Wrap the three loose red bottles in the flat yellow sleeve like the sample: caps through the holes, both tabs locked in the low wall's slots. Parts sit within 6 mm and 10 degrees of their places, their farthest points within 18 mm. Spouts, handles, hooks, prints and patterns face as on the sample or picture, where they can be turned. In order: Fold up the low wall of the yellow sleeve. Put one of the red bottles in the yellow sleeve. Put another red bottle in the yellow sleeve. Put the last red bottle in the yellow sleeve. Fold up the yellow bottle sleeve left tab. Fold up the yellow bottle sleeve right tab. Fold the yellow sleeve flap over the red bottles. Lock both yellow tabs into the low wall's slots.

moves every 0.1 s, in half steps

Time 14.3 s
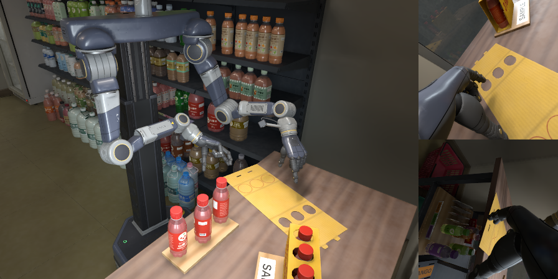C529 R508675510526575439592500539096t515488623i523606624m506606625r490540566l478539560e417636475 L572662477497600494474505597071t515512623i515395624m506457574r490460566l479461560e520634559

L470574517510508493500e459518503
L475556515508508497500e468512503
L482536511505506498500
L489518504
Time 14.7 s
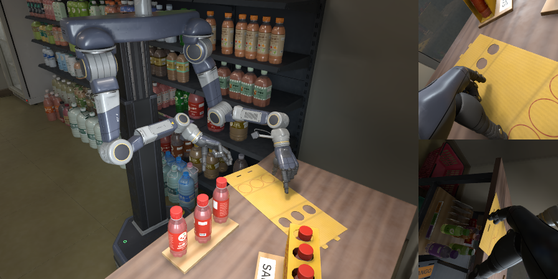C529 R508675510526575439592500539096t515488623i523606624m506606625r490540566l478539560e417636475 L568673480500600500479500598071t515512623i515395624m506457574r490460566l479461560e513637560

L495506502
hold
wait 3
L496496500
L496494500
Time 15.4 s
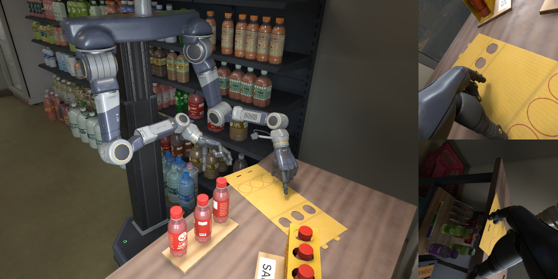C529 R508675510526575439592500539096t515488623i523606624m506606625r490540566l478539560e417636475 L568674480500600500479500598071t515512623i515395624m506457574r490460566l479461560e512637560

hold
hold
hold
hold
L497508501
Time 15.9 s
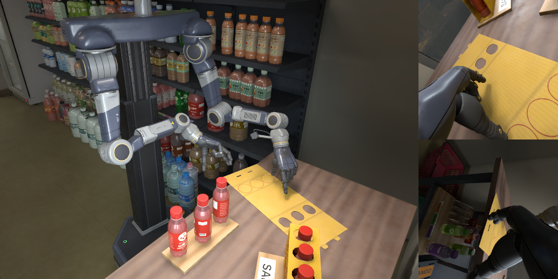C529 R508675510526575439592500539096t515488623i523606624m506606625r490540566l478539560e417636475 L568673480500600500479500598071t515512623i515395624m506457574r490460566l479461560e512637560

L497522501
L496530498
L496528498
L497516501501500498500
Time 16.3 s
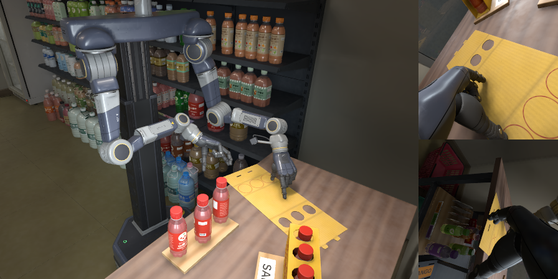C529 R508675510526575439592500539096t515488623i523606624m506606625r490540566l478539560e417636475 L567680480500600500479500598071t515512623i515395624m506457574r490460566l479461560e511637560

L497506501
L497502501
L497502501
L502502505500498500500
L509504515500494500500
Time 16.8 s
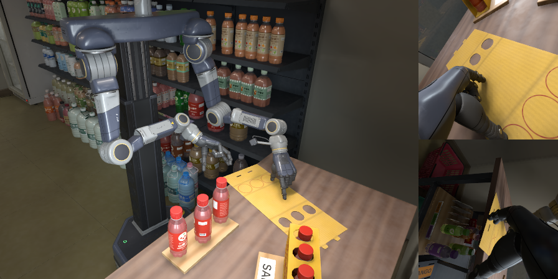C529 R507675510526575439592500539096t515488623i523606624m506606625r490540566l478539560e417636475 L567680480500600500479500598072t515512623i515394624m506457574r490460566l479461560e511637560

L519504526500490500500
L525504536500488500500
L524504535500488500500i500501500
L518504528500490500500
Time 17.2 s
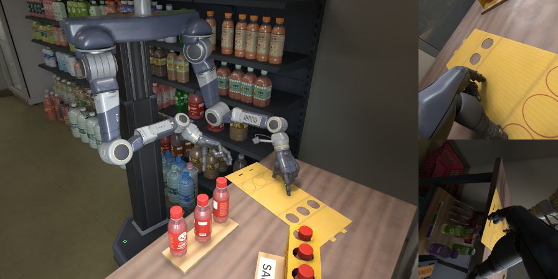C529 R507675510526575439592500539096t515488623i523606624m506606625r490540566l478539560e417636474 L572680486500600500471500596072t516512623i515394623m506457574r490460566l479461560e509638562

L511506518500494500500
hold
hold
L500504504t498499500
Li500503501
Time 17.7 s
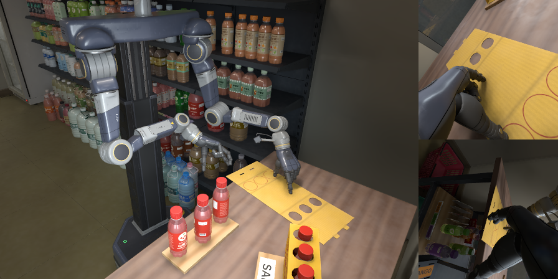C529 R507675510526575439592500539096t515488623i523606624m506606625r490540566l478539560e417636474 L574680488500600500469500595072t516512623i516394623m506457574r490460566l479461560e509638562

R502508501t500508501i500489501m500492500 L500508504i500505501
R506526501t500512501i500485501m500488500 L500512504498500499500i500506502
R513548501t500512501i501487500m500488500 L498514505498500499500i499508502
R520570500t500512500i501489500m500488500 L498514505498500499500t497498501i499509503
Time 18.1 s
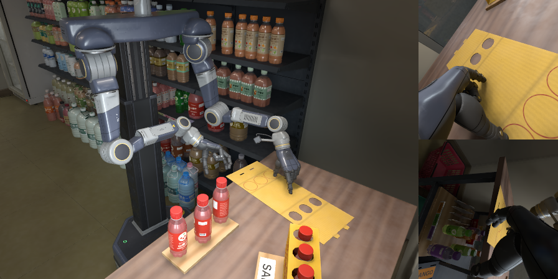C529 R509680510526574438592500539079t515499624i523591625m506595625r490540566l478539560e417636476 L574680488500600499469501595072t516514622i516395624m506457574r490460566l479461560e509638562

R529564489499498497500t500513500i500488500m500488500 Li499510503
R538534469t500512500i500495500m500488500 Li500510503
R535490463504500502500t500505500i500495500m500495500 Lt498496501i500510502
R520446476511500505500t500504500m500496500e510488469 Li500510502
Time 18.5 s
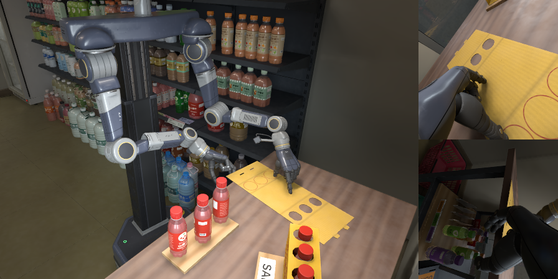C529 R516688505526575439592500540054t515512624i524582625m506581625r490540566l478539560e421635475 L574680488501600498469502595072t516514622i515398625m506457574r490460566l479461560e509638562

R516420479515500505500t500504500i500496500l501500499e509484462 L498514508t497495501
R520416470516502507500t501513499i499493500m500494499r500500497l501500497e516478461 Lt496495501i500509502
R532428455520502509500t501517498i499491499m499491498e524472458 Li500508502
R541444444522500510500t500497500i500502500m499500500r500500501l500500501e528466453
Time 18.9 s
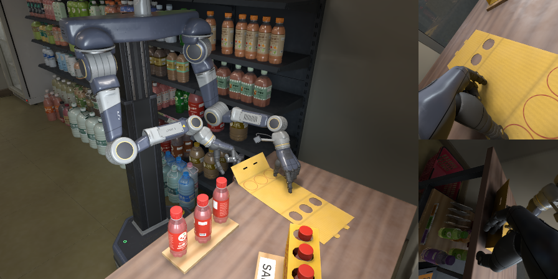C529 R519673501523582448592500540041t516521624i523575625m507577625r490540564l479539558e424630466 L574680488501600499468501595070t516514622i515401625m506457574r490460566l479461560e509638562

R546466438522500510500r500500502l500500502e527466455 Lt497495502
R548488438521502507500t499489501m500506501e526466463 Lt494494501
R542502447517502506500m500505501e521472472 Lt496494501
R532508460514500504500 Lt496494501i501507501
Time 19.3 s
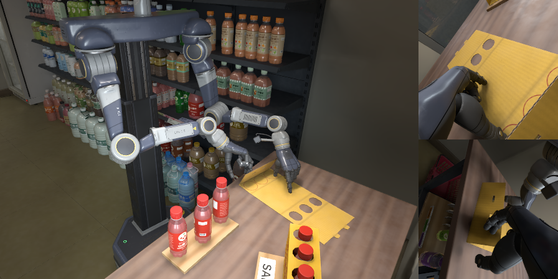C529 R530669487516591462592500539049t515515624i524579625m507579625r490540566l479539560e430623458 L574680488501600498468502595070t515514622i515401626m506457574r490460566l479461560e508638562

R521510474507500503500m499503501
R509506489504500502500 Lt497493502
R497500503498500499500
R484494515493502497500m499504501
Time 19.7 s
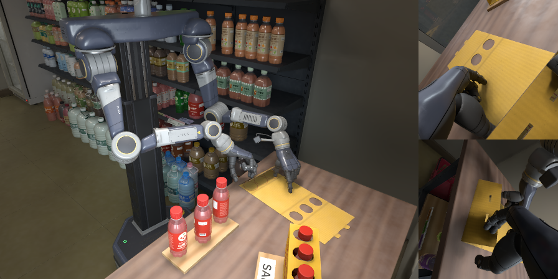C529 R532669484515593466592499540050t515514624i524579625m506580625r490540566l479539560e431622457 L574680488501600498468502595069t515513623i515400625m506457574r490460566l479461560e508638562

R472488538491502496500 Lt496493501i501508502
R459482556491500496500
R453466551497500501500
R454438528510500507500m501499500e488496488 Lt496494501
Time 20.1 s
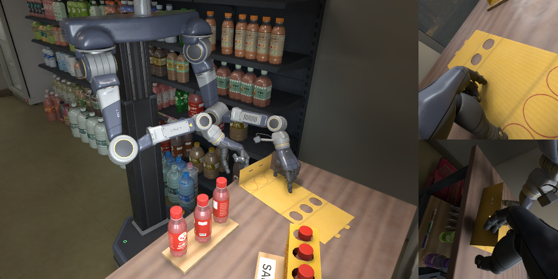C529 R524665494517590461592499539051t515514624i524579625m506582626r490540566l479539560e427626461 L574680488501600498468502595069t515512623i515400625m506457574r490460566l479461560e508638562

R462414500520500509500m501498500e494480469 L497510503t496495500
R468398483524500511500 L497500503
R471394478524500511500 L498486504502502501500t496496500
R472402479522500510500 L498468504t499498501
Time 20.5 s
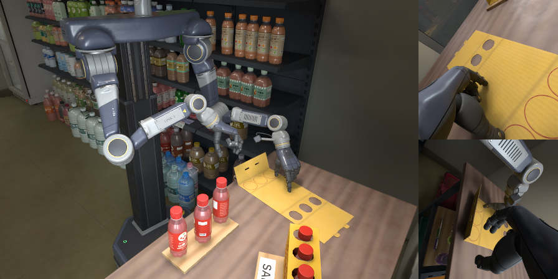C529 R517644492511597476592499539050t515514624i524579625m507580626r490540566l479539560e426621454 L574679489500600499468501595061t512508623i516406627m506457574r490460566l479461560e509638562

R477420483518500508500 L497460501t503502501i500498500
R483444490513500506500 L497466501502500501500t504503501i500489498
R489468495507500503500 L497478501t503504500i499488497
R495488498
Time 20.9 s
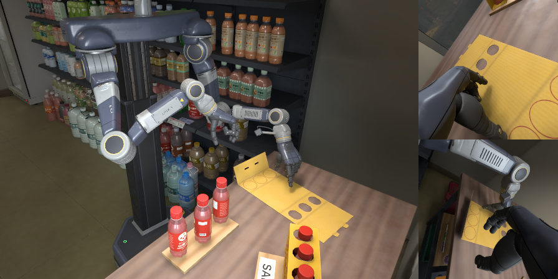C529 R513632490507599486592499539050t515514624i524579625m507580626r490540566l479539560e428617450 L574672489500600500469500595068t515511623i516398625m506457574r490460566l479461560e510638562

hold
hold
Li500499500
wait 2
R496500500 L497500501
hold
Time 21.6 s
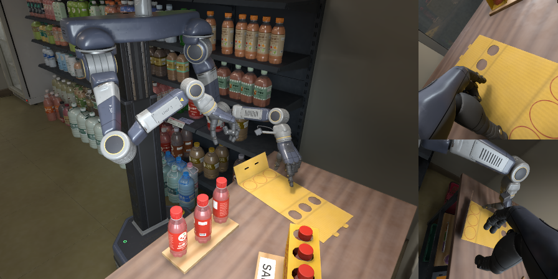C529 R513632490506599486592499539050t515514624i524579625m507580626r490540566l479539560e428617450 L574672489500600500469500595071t515512623i515396624m506457574r490460566l479461560e510638562

hold
R497498501
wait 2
B502501500
B511505500
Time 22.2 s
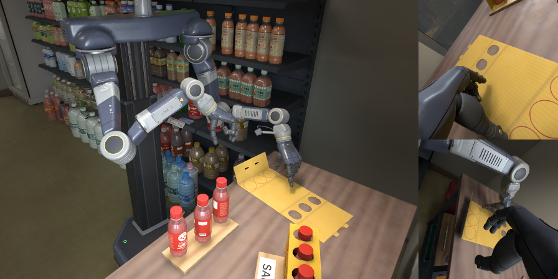C529 R513631489507599486592499539050t515514624i524579625m507580626r490540566l479539560e428617450 L574672489500600500469500595071t515512623i515396624m506457574r490460566l479461560e510638562

L500500500 B523512500
B535518500
B543522499
B546523499
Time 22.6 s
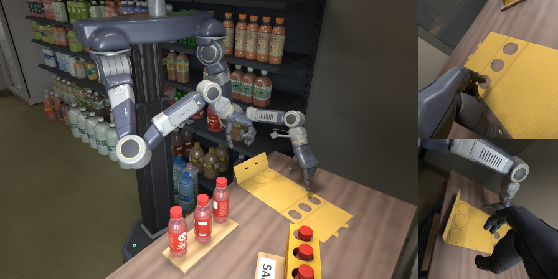C529 R527631483507599486592499539050t515514624i524579625m507580626r490540566l479539560e442617443 L588672482500600500469500595071t515512623i515396624m506457574r490460566l479461560e525638555

B543521500
B535517500
B523512500
B509505500
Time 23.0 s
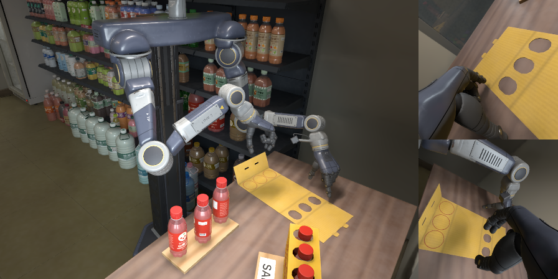C529 R544632475506599487592500539050t515514624i524579625m507580626r490540566l479539560e458617436 L605673474499600500469499595071t515512623i515396624m506457574r490460566l479461560e540638548

hold
hold
hold
hold
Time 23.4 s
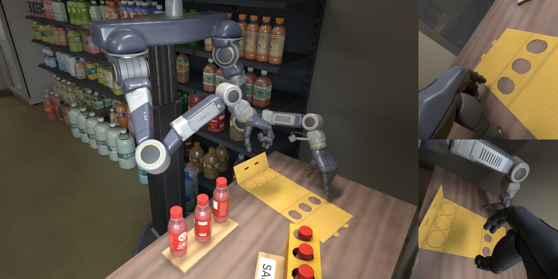C529 R542631476507599486592499539050t515514624i524579625m507580626r490540566l479539560e458617436 L603672475500600500469500595071t515512623i515396624m506457574r490460566l479461560e540638548

hold
hold
hold
hold
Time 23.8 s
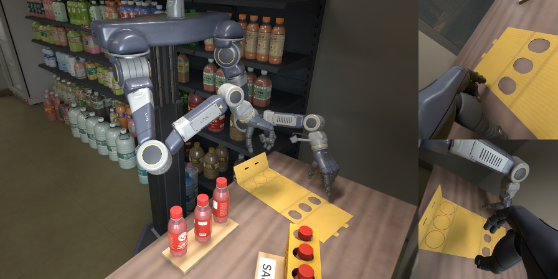C529 R543632475506599486592499539050t515514624i524579625m507580626r490540566l479539560e458617436 L604672474500600500469500595071t515512623i515396624m506457574r490460566l479461560e541638548

hold
R492496490509506504500 L499484502t500495501i500502500
R482492476519514506500 L502470505t500486501i500510501
R464490459521524507500 L515458520496496498500t500485500i500512501
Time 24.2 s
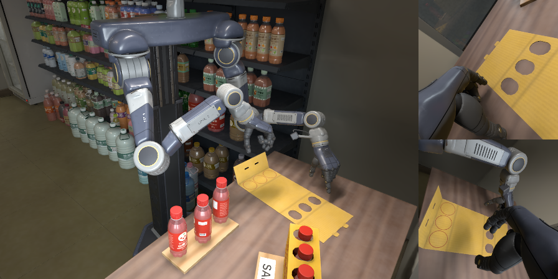C529 R540631472502600495595499532050t515514624i524579625m507580626r490540566l479539560e456618436 L605668475500600500468500595057t515502624i515404626m506457574r490460566l479461560e541637548

R444490444515534505500 L527452537493492497500t500487495i500510499
R429492430508546502500 L539460553491490496500t500489489i500509490
R420496420502554501500e423530520 L547470565491488496500t500489484i500511484
R417502416499556502500e423528529 L553476571489488495500t501490487i501510484
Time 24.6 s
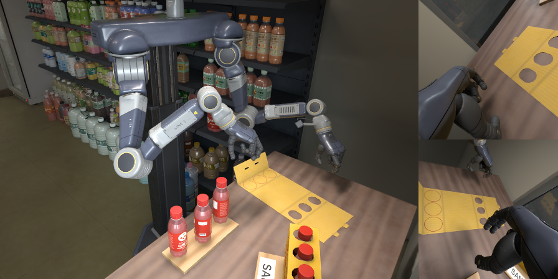C529 R525629456501600500600499496050t515514624i524579625m507580626r490540566l479539560e441624439 L615660487504600493461508592033t516486611i515420613m506457574r490460566l479461560e542637550

R419508417499554502500e432530539 L554478569489488495500i501510491
R428512426499548502500e442528544 L551478563491488496500i501503497
R441516438499542502500e456524544 L542480557491490496500t500496500i500504500
R456514456499530502500 L531484543493492497500t500497499i501502499m500500499r500500499
